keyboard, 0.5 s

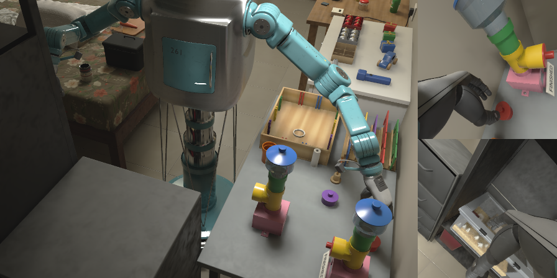R -536 840 1184, 0 100 0, -31 0 -95, 96, tips 15 -12 123, 21 106 124, 4 106 125. L 506 968 801, 0 100 1, -53 -1 85, 38, tips 15 -20 124, 21 -73 125, 4 -73 126. Base. Camera 1112, 1 64 76, 100 -2 0

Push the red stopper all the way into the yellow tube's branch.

L> d24 f54 s8 q6
